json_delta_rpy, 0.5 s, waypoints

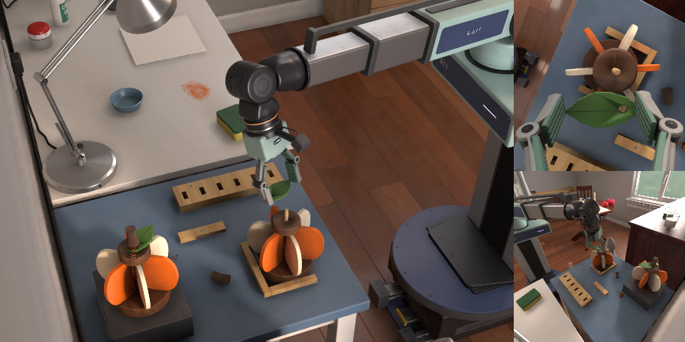R 714 268 173, -15 28 -95, 88 48 0, 71. Base. Camera 1128 1289 1217, -25 -70 -67, -94 34 -1

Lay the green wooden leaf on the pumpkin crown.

{"arm": {"position": {"x": -20.1, "y": 26.5, "z": -6.0}, "rotation": {"roll": -1.4, "pitch": -0.8, "yaw": 11.5}, "grip": 0.64}, "base": {"forward": -0.4, "left": 0.0, "turn_left": 0.0}}
